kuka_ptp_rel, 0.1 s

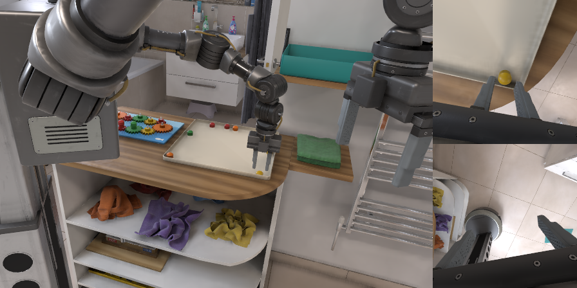R joints -30 137 33 101 -74 37 132, 476 -436 414, 0 0 -100, 0 -100 0, 110. L joints 83 8 -111 61 -67 5 25, 603 132 48, 0 0 -100, 87 -50 0, 34. Torso joints 791. Base. Camera 140 -755 619, 28 85 -45, 96 -28 6

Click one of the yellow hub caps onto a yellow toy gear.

R: PTP_REL {A1 0.02, A2 0.04, A3 0.04, A4 0.04, A5 -0.01, A6 0.02, A7 0.07}
L: PTP_REL {A1 -0.71, A2 -0.29, A3 -0.29, A4 -0.94, A5 0.59, A6 -0.09, A7 -0.50}
